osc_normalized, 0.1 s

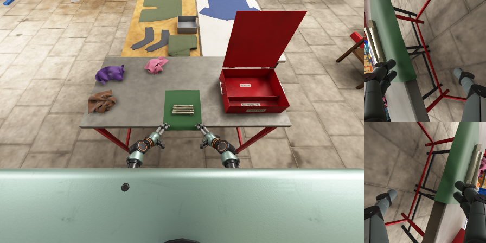R 436 -121 832, 62 40 -67, 57 36 74, 110, tips 0 -64 146, 12 63 147, -12 63 147. L 436 120 832, 62 -40 -68, -56 37 -74, 110, tips 0 64 146, 12 -63 147, -12 -63 147. Base. Head 0 63. Camera 115 0 1637, 45 0 -89, 0 -100 0

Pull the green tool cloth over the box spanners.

[0.007, 0.008, 0.008, 0.011, -0.018, 0.000, -0.67, 0.000, 0.000, 0.000, 0.000, -0.011, 0.001, 0.000, -0.007, 0.002, 0.008, -0.007, 0.010, -0.011, -0.025, 0.000, -0.48, 0.000, 0.000, -0.006, 0.000, 0.009, -0.003, 0.000, 0.005, -0.006, 0.000, 0.000, 0.000, 0.000, 0.000]
